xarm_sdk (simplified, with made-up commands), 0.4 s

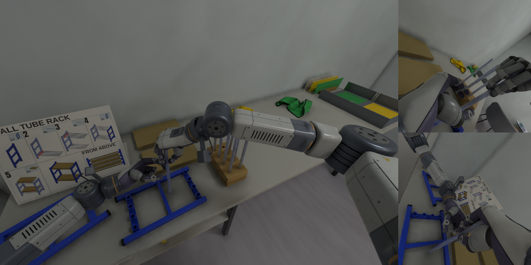R 463 99 226, 8 21 -97, 9 97 22, 2, tips 15 39 124, 24 56 126, 7 57 125, -10 43 56, -22 42 51. L 466 132 160, -11 -99 -4, -99 11 2, 30, tips 16 -24 124, 24 -70 126, 6 -70 125, -10 -40 66, -21 -39 60. Base. Camera 134 0 632, 75 0 -66, 0 -100 0
right.set_servo_cartesian([462.9, 98.6, 226.5, 167.2, 3.2, 173.8])
right.set_gripper_position(21)
right.move_thumb(15.1, 39.2, 124.1)
right.move_index(24.4, 55.6, 126.0)
right.move_middle(6.5, 57.5, 125.5)
right.move_ring(-10.0, 42.7, 56.1)
right.move_little(-21.9, 42.0, 51.1)
left.set_servo_cartesian([466.4, 132.1, 159.7, 158.7, -87.2, -74.9])
left.set_gripper_position(268)
left.move_thumb(15.6, -24.3, 124.1)
left.move_index(23.6, -69.6, 125.6)
left.move_middle(6.2, -69.7, 125.0)
left.move_ring(-10.0, -40.2, 65.9)
left.move_little(-21.4, -39.3, 59.7)
base.move(0.0, 0.0, 0.0)

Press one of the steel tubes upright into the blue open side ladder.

right.set_servo_cartesian([462.7, 98.8, 237.4, 167.5, 3.0, 173.8])
right.set_gripper_position(0)
right.move_thumb(16.0, 49.2, 120.5)
right.move_index(22.3, 48.1, 123.5)
right.move_middle(6.2, 50.7, 122.5)
right.move_ring(-10.4, 42.2, 56.5)
right.move_little(-21.5, 42.1, 51.3)
left.set_servo_cartesian([448.6, 203.4, 171.2, 186.8, -72.3, -106.9])
left.move_thumb(15.5, -24.5, 124.1)
left.move_middle(6.2, -70.2, 124.9)
left.move_little(-21.2, -39.3, 59.8)
